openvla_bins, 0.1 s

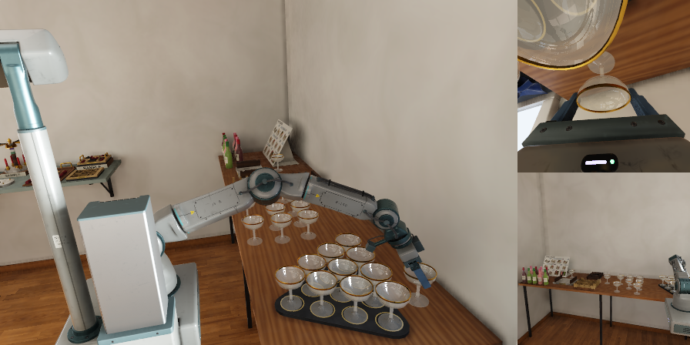R 482 301 1013, 54 82 20, 15 -33 93, 90. Base. Camera 729, -6 -95 -31

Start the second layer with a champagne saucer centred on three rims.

127 124 127 128 128 128 185 128 128 128
